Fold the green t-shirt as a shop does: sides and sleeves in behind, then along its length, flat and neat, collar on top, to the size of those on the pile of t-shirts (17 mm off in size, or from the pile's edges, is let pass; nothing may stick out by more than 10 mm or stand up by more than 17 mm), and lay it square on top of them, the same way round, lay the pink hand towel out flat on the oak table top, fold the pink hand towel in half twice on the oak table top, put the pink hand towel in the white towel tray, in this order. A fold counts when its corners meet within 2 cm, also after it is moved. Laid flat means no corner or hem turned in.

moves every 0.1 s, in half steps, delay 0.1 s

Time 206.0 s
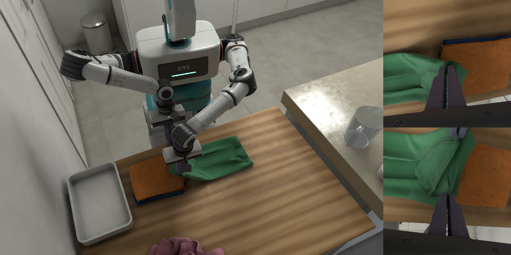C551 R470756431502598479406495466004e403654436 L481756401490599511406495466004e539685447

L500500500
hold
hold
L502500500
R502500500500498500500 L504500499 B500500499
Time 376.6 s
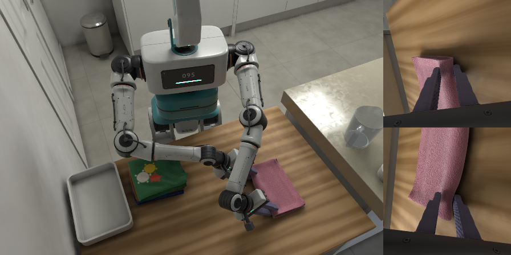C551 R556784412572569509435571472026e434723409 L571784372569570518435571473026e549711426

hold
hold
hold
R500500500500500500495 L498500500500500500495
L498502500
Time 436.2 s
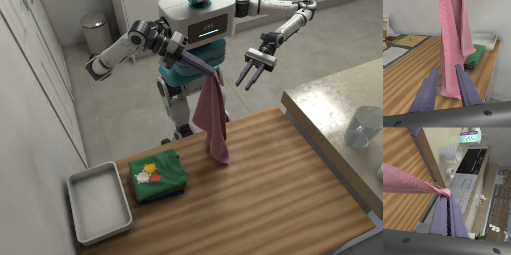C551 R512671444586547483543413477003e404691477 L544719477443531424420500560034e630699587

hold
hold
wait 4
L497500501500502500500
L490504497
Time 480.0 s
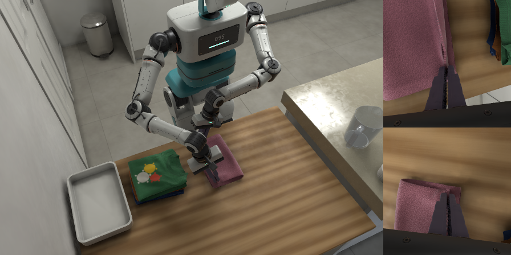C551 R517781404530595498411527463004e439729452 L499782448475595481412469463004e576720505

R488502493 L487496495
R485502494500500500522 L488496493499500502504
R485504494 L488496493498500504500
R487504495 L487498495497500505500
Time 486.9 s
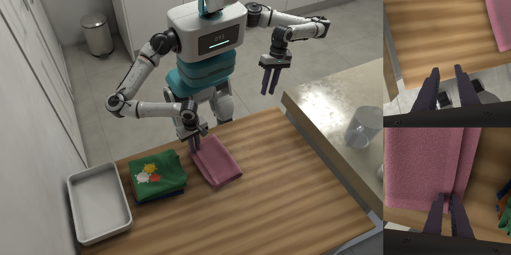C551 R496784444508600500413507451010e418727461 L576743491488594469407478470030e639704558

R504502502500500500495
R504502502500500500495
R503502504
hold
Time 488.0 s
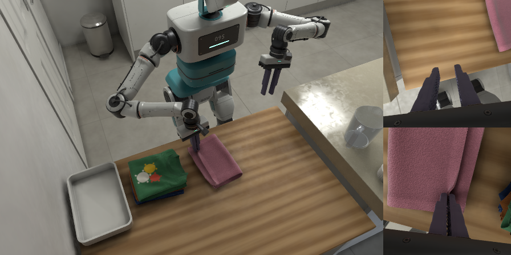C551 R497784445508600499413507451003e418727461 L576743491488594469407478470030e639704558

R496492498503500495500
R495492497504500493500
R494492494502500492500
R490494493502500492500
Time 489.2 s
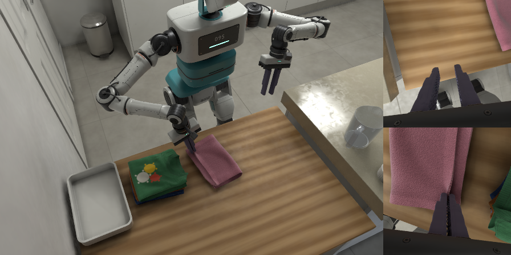C551 R493782442521598505415520451003e409722466 L576743491488594469407478470030e639704558

R500504500498500508500
R500508500494498515500
R500508500493498517500
R498504499491498516515
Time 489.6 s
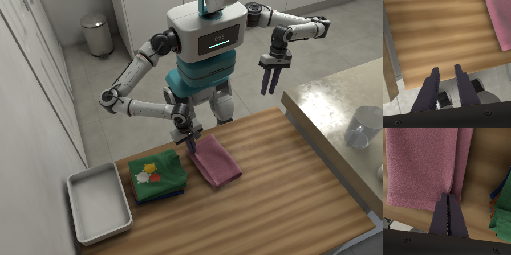C551 R493783442514599502414513450003e412723464 L576743491488594469407478469030e639704558

R493504496494498511500
R488504493498498504528
R484504491
R488502493500500500517
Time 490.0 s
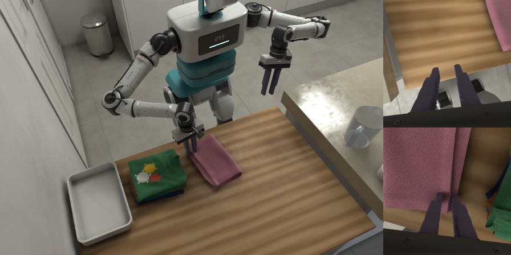C551 R491784441508600499414506449030e414725462 L576743491488594469407478470030e639704558

R492500493
R494502494
R495504497503500495500
R498504499505500491500
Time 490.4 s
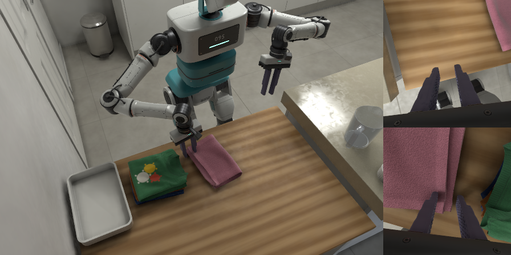C551 R490784440508600500414507449037e413724463 L576743491488594469407478470030e639704558

R498502499504500493500
R500500500501500498495
R502500501
R505500503500500500490
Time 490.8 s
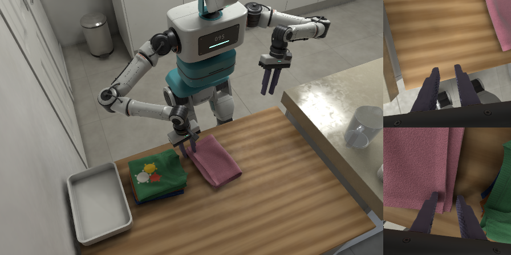C551 R489784440512599502415511449037e411723464 L576743491488594469407478470030e639704558

R505500503
R505500503500500500486
R505500503
R505500503500500500494
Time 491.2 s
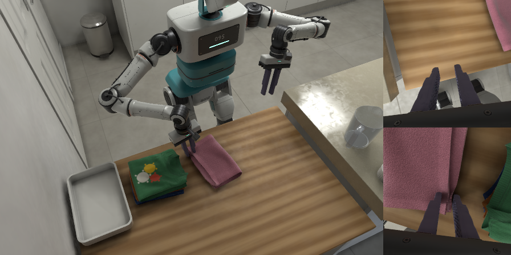C551 R490784441512599502415512449023e411723464 L576743491488594469407478469030e639704558

R505500503
R505500503500500500495
R504500505
R504500505500500500497
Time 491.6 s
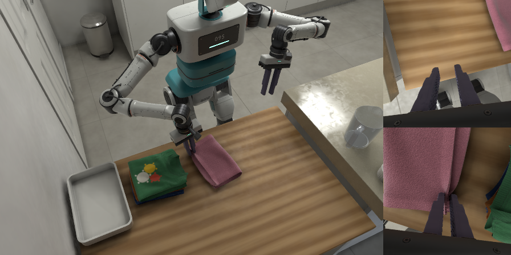C551 R492784441512599502415512449012e412724464 L576743491488594469407478470030e639704558

hold
R504502502500500500495
hold
R502502501
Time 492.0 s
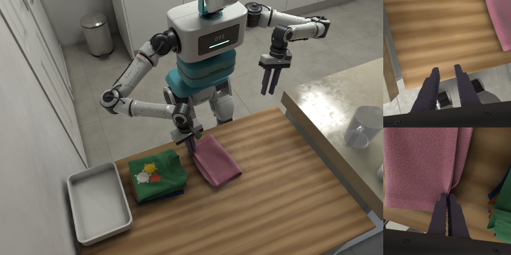C551 R492784442513599502415512449005e412724463 L576743491488594469407478470030e639704558

hold
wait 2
R501498503501500498500
R501494503502500496500
R501488503504500493500
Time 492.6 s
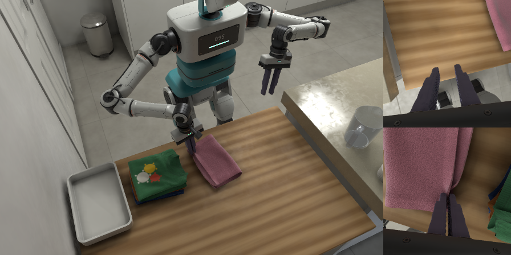C551 R493784442513599502415512449005e413724463 L576743491488594469407478470030e639704558

R501482503503500490500
R503478504503500490500
R504478505506500489500
R504484505508500486500
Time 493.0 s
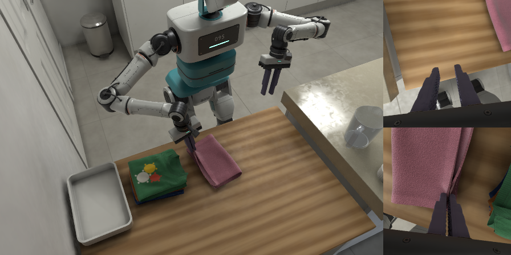C551 R493780443519598504415518450005e410722465 L576743491488594469407478470030e639704558

R505492507507500483500
R506498510509500480500
R506502510510500478500
R503510506509500480500
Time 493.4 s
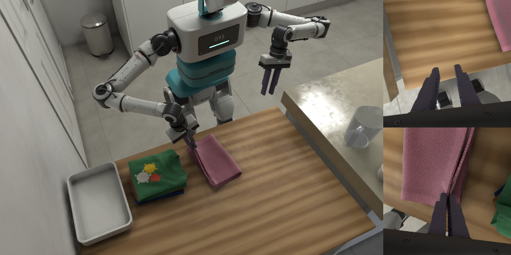C551 R494778444530595509418531451005e405718468 L576743491488594469407478470030e639704558

R501514503507500479500
R500514500509500480500
R496512498507500483500
R495510497505500487500
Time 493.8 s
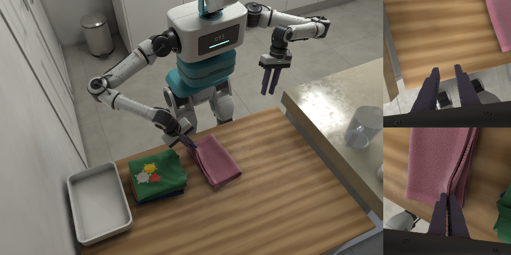C551 R494780445544588515424546453005e400715472 L576743491488594469407478470030e639704558

R497508496503500490500
R499504497
R498502499
hold
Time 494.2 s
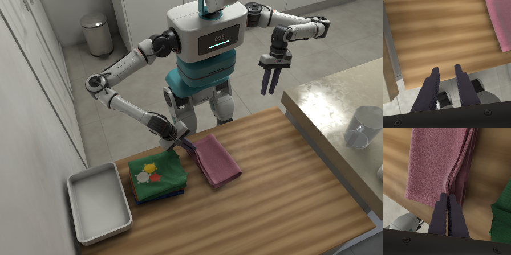C551 R494782444550585517428552455005e398713474 L576743491488594469407478469030e639704558

hold
hold
hold
R501500503
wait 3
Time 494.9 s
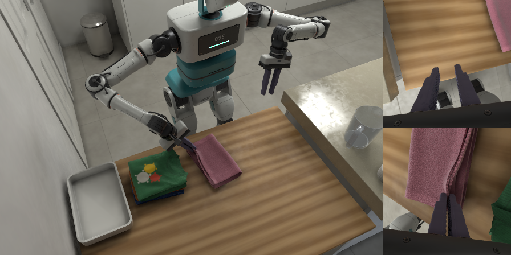C551 R494782445550585517428552454005e398713474 L576743491488594469407478470030e639704558

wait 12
R497500501
R496500498
R495500497
R495500497500500500510
R498500499499500506507
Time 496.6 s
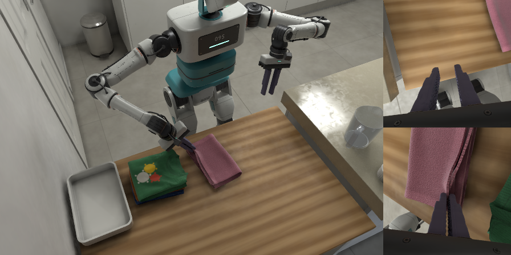C551 R493782444550585517428552454005e398713474 L576743491488594469407478470030e639704558

R500498500496500511515
R498496499492500519500
R493494496488500526510
R491494495487500532500
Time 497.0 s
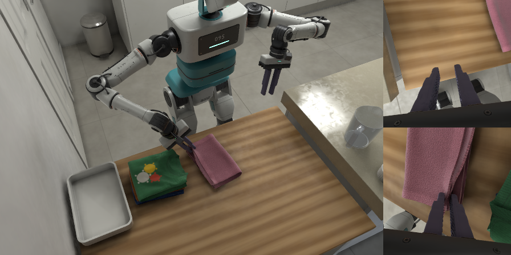C551 R492782444543589514424544453012e399714473 L576743491488594469407478469030e639704558

R489494494486500534500
R489496492486500534500
R489500492488500530500
R489504492490500522500
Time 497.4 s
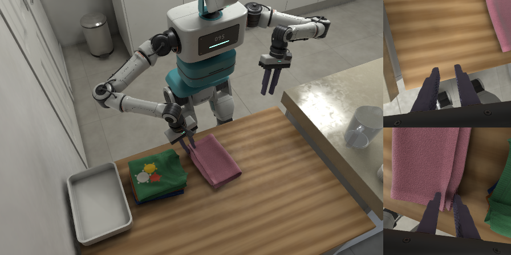C551 R490780443520598505416520450025e407720467 L576743491488594469407478469030e639704558

R488508493494500515500
R488512493496500507500
R489516494
R495514497
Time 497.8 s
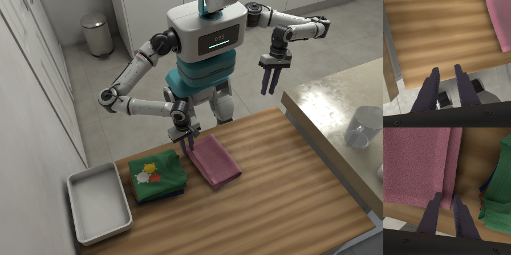C551 R488782441508600500414507449025e411722464 L576743491488594469407478470030e639704558

R498512499
hold
R498500499
R498488499
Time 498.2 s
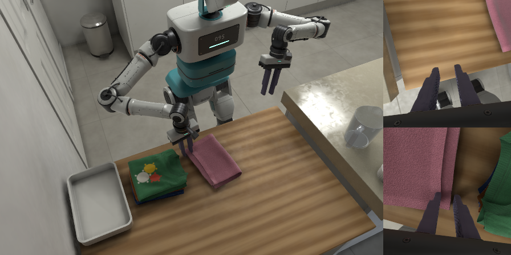C551 R487784441508600499414507449025e410723465 L576743491488594469407478470030e639704558

R500474500
R504456502
R507448504
R505466503
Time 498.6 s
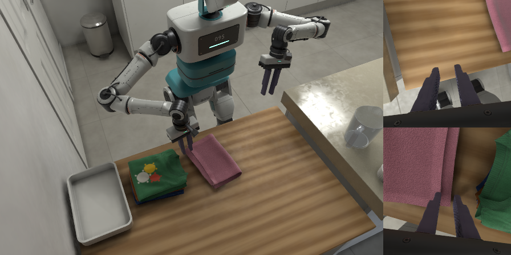C551 R487779441508600499414507449025e410721464 L576743491488594469407478470030e639704558

hold
R500500500
hold
hold
R504504502
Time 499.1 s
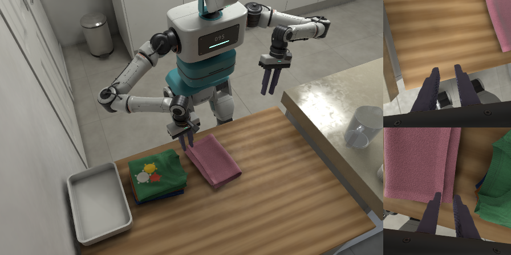C551 R488774441508600499414507449025e411721463 L576743491488594469407478470030e639704558

R504510505
R508516507500498500500
R511520508
R511522508500498500500
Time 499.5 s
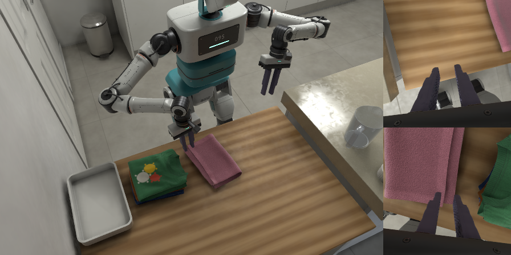C551 R489777442508600499415507448025e412722463 L576743491488594469407478470030e639704558

R511524508
R508524507499498502500
R504522505
R504518502
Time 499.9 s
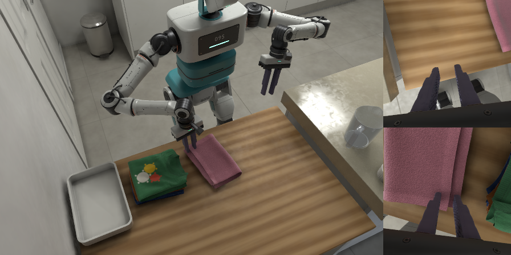C551 R491783444507600499415506447025e414725463 L576743491488594469407478470030e639704558

R502514501500500500496
R502508501
R502504501500500500492
R504502502
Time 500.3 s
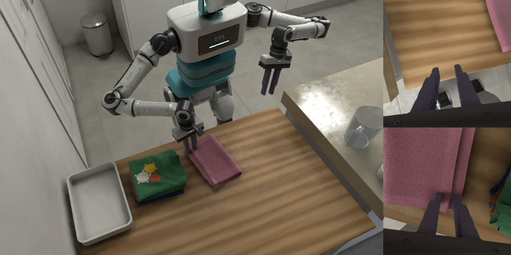C551 R492784444508600499415506447017e414725463 L576743491488594469407478470030e639704558

R504500502500500500496
R504500502
R504500502500500500497
R505502503
